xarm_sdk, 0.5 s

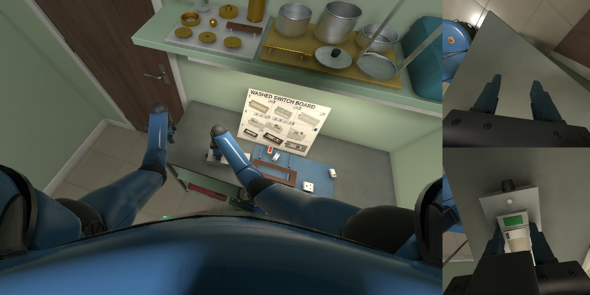R 502 20 900, 0 0 -100, 99 -16 0, 44. L 585 288 942, 0 0 -100, 99 15 0, 50. Base. Camera 94 2 1752, 47 1 -88, 2 -100 0
right.set_servo_cartesian([502.3, 19.8, 899.8, -179.8, 0.0, 81.0])
right.set_gripper_position(396)
left.set_servo_cartesian([585.0, 287.9, 942.2, -180.0, 0.0, 98.4])
left.set_gripper_position(453)
base.move(0.0, 0.0, 0.0)

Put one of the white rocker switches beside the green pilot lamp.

right.set_servo_cartesian([502.4, 19.9, 899.2, -179.8, -0.1, 81.0])
right.set_gripper_position(523)
left.set_servo_cartesian([585.2, 287.9, 942.0, -180.0, 0.0, 98.4])
